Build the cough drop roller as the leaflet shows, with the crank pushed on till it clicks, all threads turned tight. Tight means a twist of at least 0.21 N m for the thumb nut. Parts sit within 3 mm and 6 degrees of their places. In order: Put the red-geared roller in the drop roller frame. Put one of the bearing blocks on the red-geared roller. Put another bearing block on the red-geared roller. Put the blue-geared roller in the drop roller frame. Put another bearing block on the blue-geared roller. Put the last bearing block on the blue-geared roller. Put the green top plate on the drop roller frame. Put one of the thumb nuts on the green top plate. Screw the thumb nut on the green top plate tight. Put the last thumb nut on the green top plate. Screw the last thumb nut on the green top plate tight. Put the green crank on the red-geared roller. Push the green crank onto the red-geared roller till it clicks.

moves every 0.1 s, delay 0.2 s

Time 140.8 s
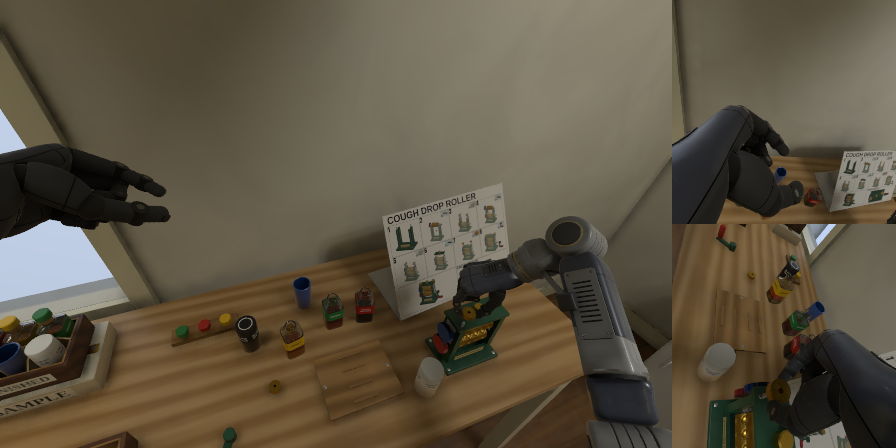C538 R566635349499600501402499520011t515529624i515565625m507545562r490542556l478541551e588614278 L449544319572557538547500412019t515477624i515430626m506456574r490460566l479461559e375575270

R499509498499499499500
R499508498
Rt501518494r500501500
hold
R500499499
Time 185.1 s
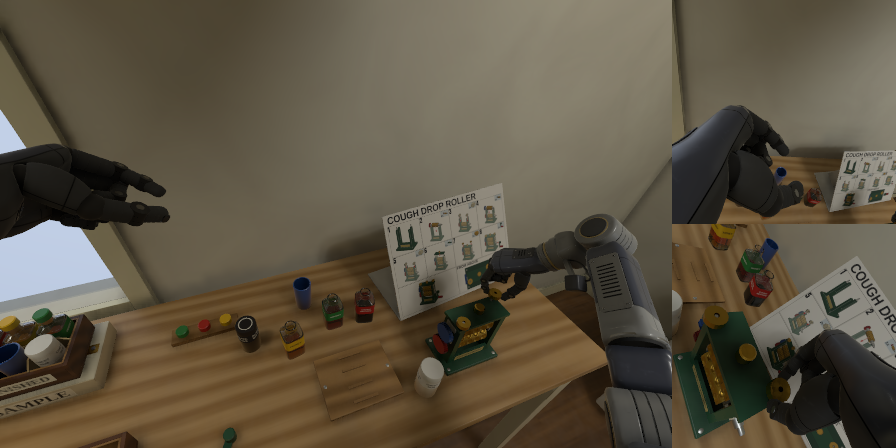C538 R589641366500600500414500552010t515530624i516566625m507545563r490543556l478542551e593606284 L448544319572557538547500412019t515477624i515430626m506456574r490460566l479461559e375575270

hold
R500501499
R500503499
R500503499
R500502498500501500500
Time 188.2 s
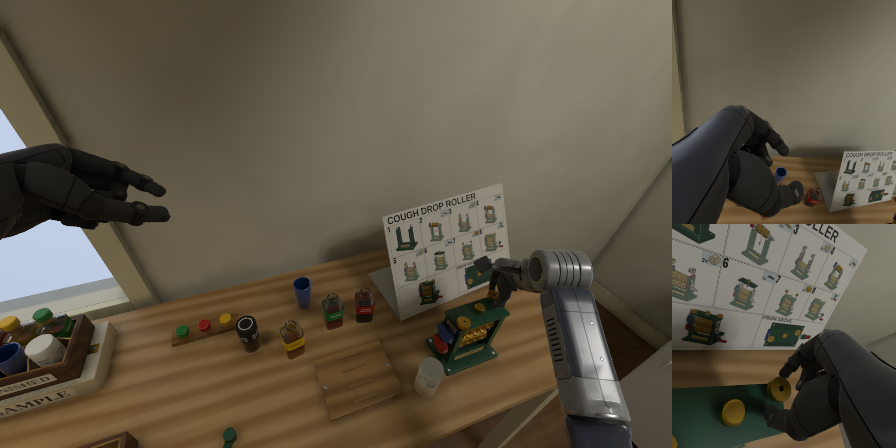C538 R589643365500600500523500597020t516523624i516572626m507543574r490540564l479539559e580624269 L448544319572557538547500412019t515477624i515430626m506456574r490460566l479461559e375575270

Rr500500502
R497499504
R491497514
R492497520
R498498521t499500500
R507499517
R516499511t497505499
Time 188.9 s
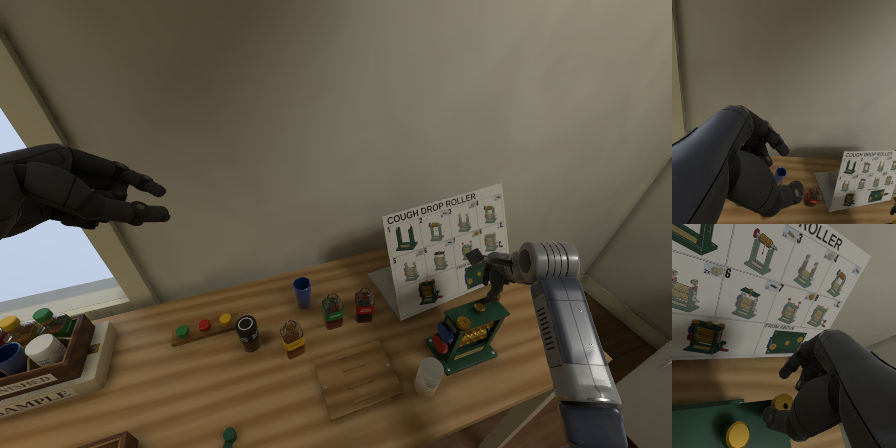C538 R586642373500600499523501597025t517518625i516572626m507543574r490540565l479539560e581621276 L449544319572557538547500412019t515477624i515430626m506456574r490460566l479461559e375575271

R521500501t496505499
R522500491t493504499e508500493
R516500483t492499500e506504488
R505501478t493495501
R494501479t496492502
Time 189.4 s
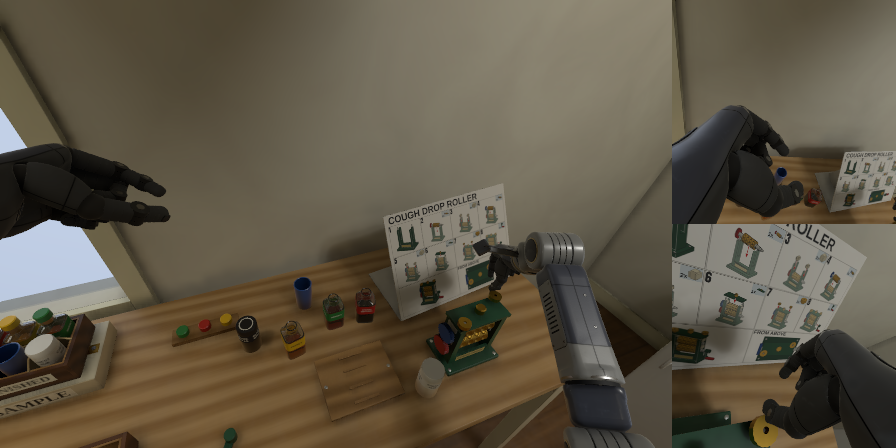C538 R593641374500600500523500597014t517529623i516572626m507543574r490540565l479539560e584619275 L449544319573557538547500412019t515477624i515430626m506456574r490460566l479461559e375575270

R485501485t499491502
R481500496t501494501
R482500507t503497500
R489500514t504500500
R498499517t504503500
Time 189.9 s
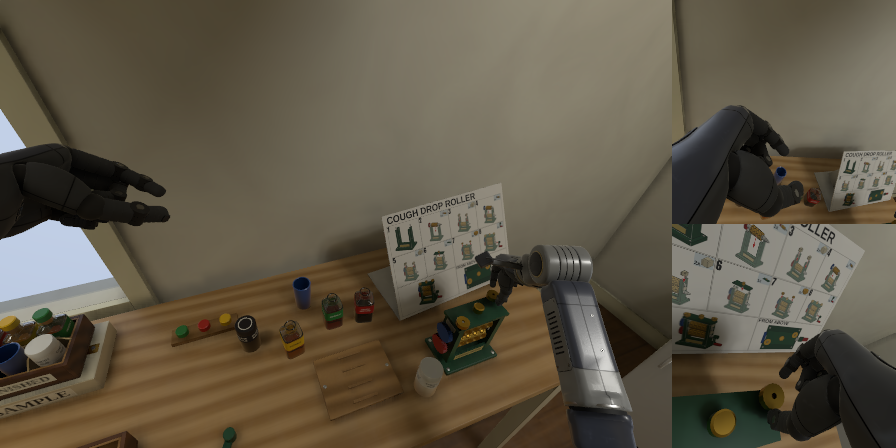C538 R587642370500600500523500597025t511517625i516572626m507543574r490540565l479539560e581622273 L449544319572557538547500412019t515477624i515430626m506456574r490460566l479461559e375575271

R508499516t503506499
R517499511t501509499
R521499502t497510499
R522499492t493508499
R517500483t491503499
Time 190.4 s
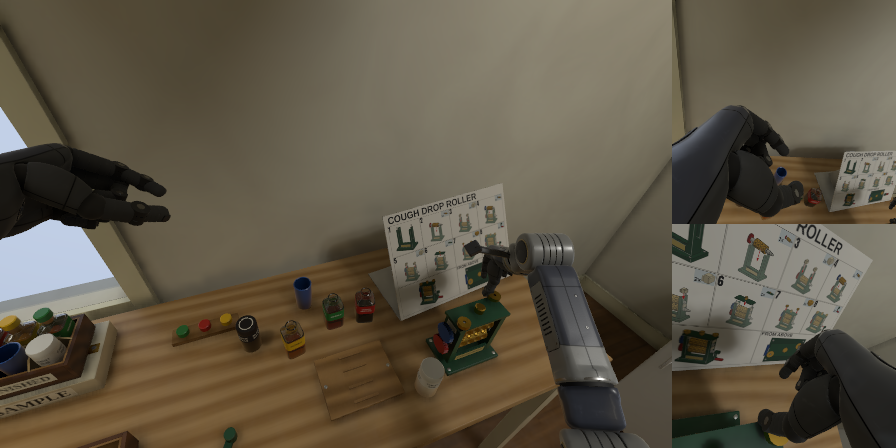C538 R589642376500600499523501597022t522520624i516572626m507543574r490540565l479539560e583618278 L449544319573557538547500412019t515477624i515430626m506456574r490460566l479461559e375575270

R507501478t491497500
R496501479t494491501
R486501485t497488502
R480501495t501489502
R480500505t504492502
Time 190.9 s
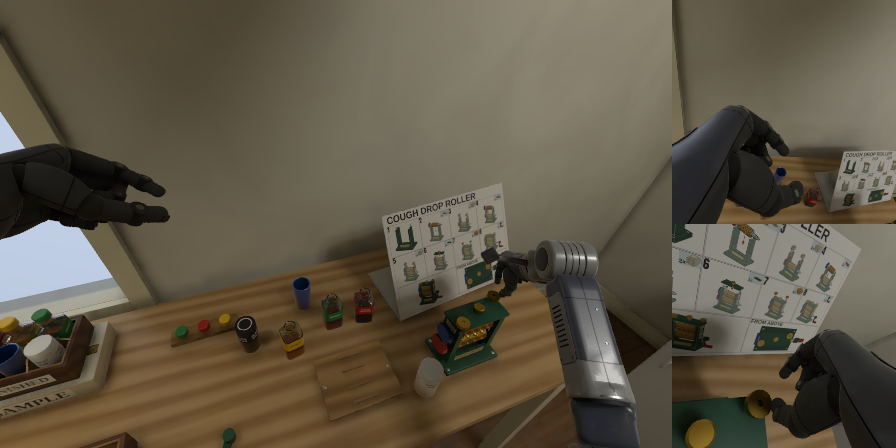C538 R591642368500600500523500597016t509526623i516572626m507543574r490540565l479539560e581622272 L448544319572557538547500412019t515477624i515430626m506456574r490460566l479461559e374575271

R486500513t506496501
R497500518t507501501e505490514
R507499517t506506500
R516499511t503509500
R521500502t499511499
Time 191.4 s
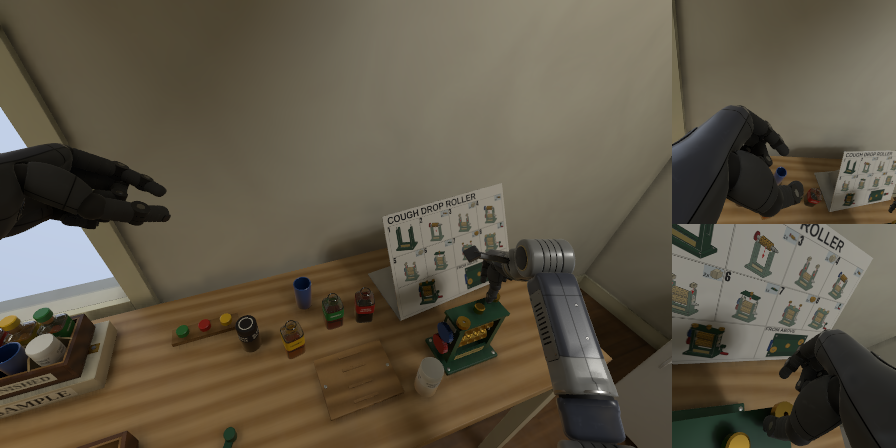C538 R587642375500600499523501597030t518512625i516572626m507543574r490540565l479539560e582619277 L449544319573557538547500412019t515477624i515430626m506456574r490460566l479461559e375575271

R522499492t495510499
R518499484t490506499
R509501478t488499500
R498502478t490492501
R486501483t493485503
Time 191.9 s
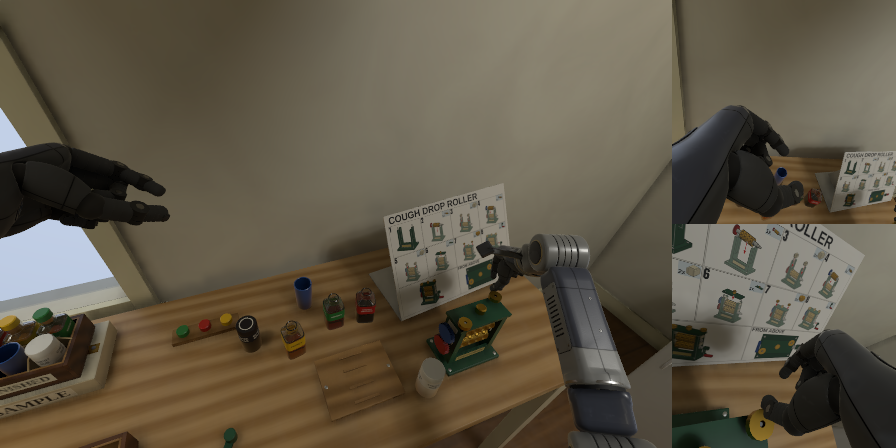C538 R594642371500600500523500597006t517536621i516572626m507543574r490540565l479539560e583620273 L448544319572557538547500412019t515477624i515430626m506456574r490460566l479461559e375575270

R480501493t498484503
R480501505t503487502
R486500514t506494501
R497500518t506499500
R507499516t506505500
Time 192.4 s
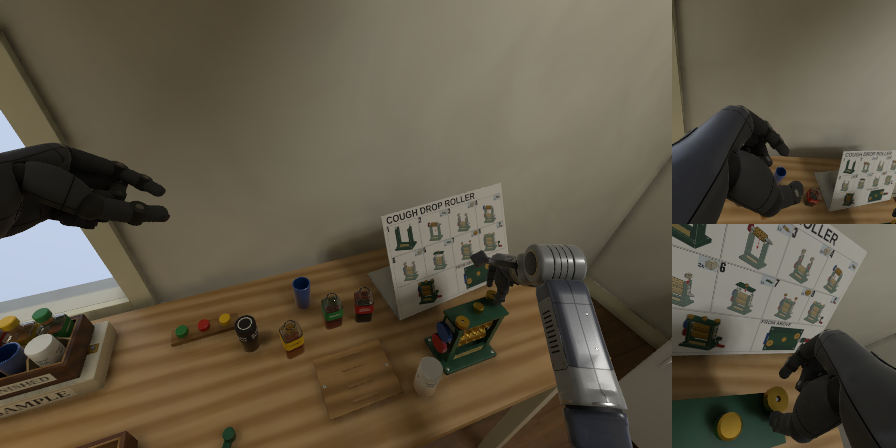C538 R586642371500600500523500597029t510513625i516572626m507543574r490540565l479539560e581622274 L449544319572557538547500412019t515477624i515430626m506456574r490460566l479461559e375575271

R517499510t503508500
R521499502t499511500
R522499492t494511499
R519500484t490509499
R511500478t488500500
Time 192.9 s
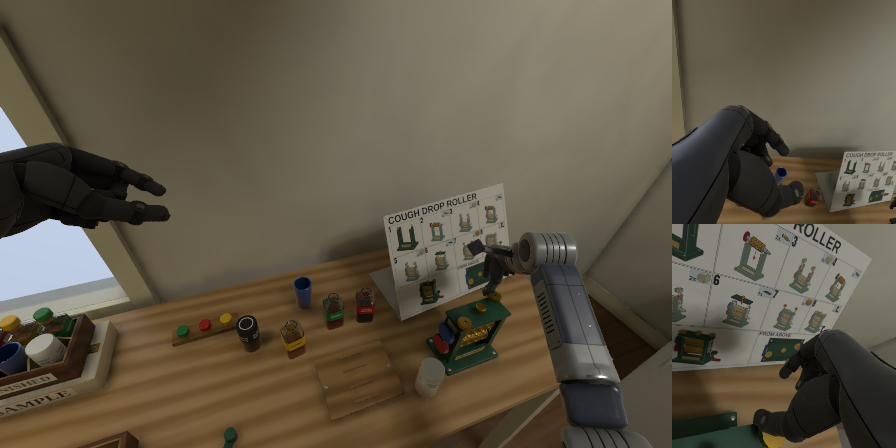C538 R592642375500600500523500597018t527525624i516572626m507543574r490540565l479539560e583619277 L449544319573557538547500412019t515477624i515430626m506456574r490460566l479461559e376575270

R498502475t487493501e499510483
R487501476t489484503
R482501482t495481503
R488501491t501484502
Rt504496501
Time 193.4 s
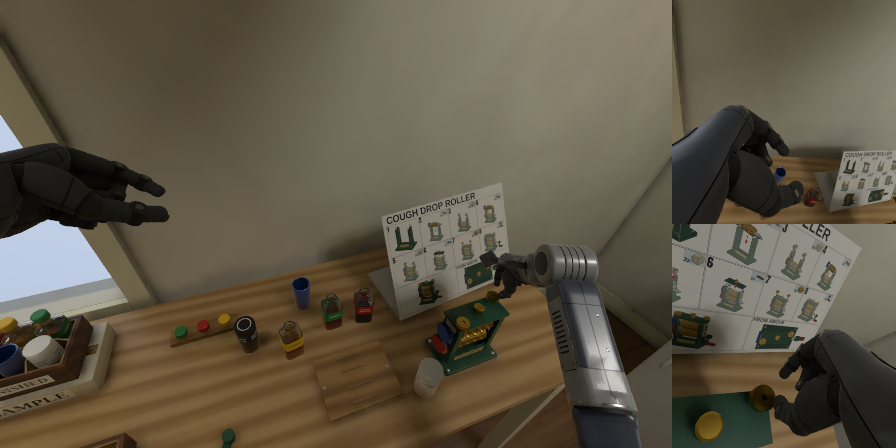C538 R590642366500600500523500597016t509527623i516572626m507543574r490540565l479539560e580624270 L448544319572558538547500412019t515477624i515430626m506456574r490460566l479461559e374575270

Rt505502500
Rt505504500
hold
hold
R501499498
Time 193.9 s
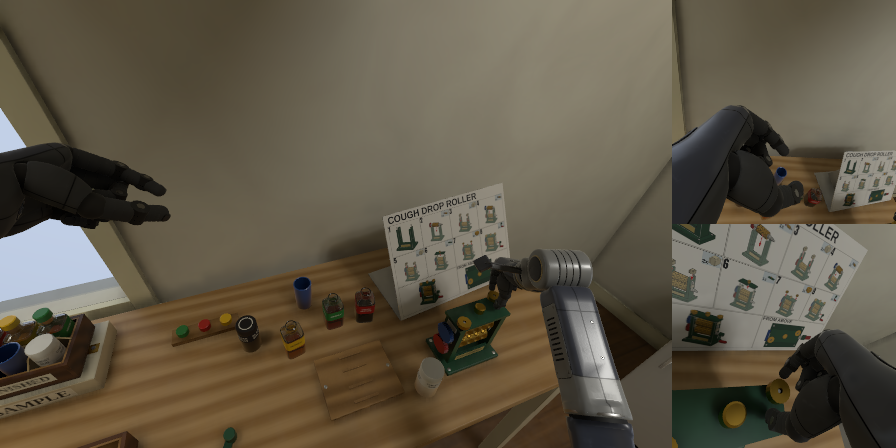C538 R589642366500600500523500597021t514521624i516572626m507543574r490540565l479539560e581624269 L449544319573557538547500412019t515477624i515430626m506456574r490460566l479461559e375575270

hold
hold
R500500499
hold
R499499500
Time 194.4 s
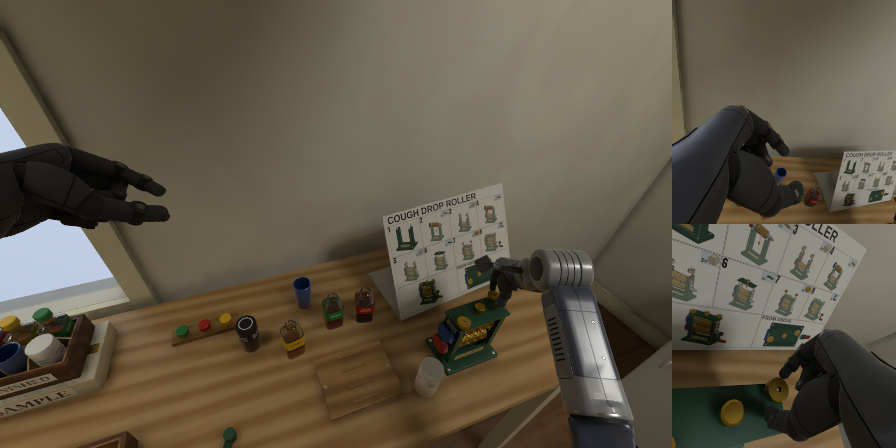C538 R589642366500600500523500597021t515522624i516572626m507543574r490540565l479539560e581624269 L448544319572557538547500412019t515477624i515430626m506456574r490460566l479461559e375575271

R494499508
R489499517
R493499521
R502499520t500503500
R512499513
